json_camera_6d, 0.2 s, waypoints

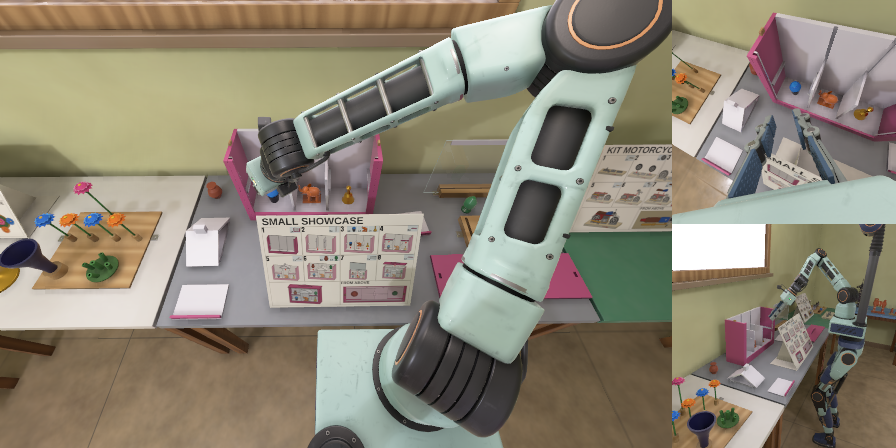R -163 -98 656, -33 4 94, 80 -52 30, 32. Base. Camera 811, 0 -56 -83
{"arm": {"position": [-0.163, -0.098, 0.656], "rotation": [-0.501, -0.855, -0.137, 0.802, -0.517, 0.299], "gripper": 0.032}, "base": [0.000, 0.000, 0.000]}

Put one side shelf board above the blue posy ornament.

{"arm": {"position": [-0.247, -0.039, 0.655], "rotation": [-0.643, -0.731, -0.228, 0.630, -0.674, 0.386], "gripper": 0.032}, "base": [0.000, 0.000, 0.000]}
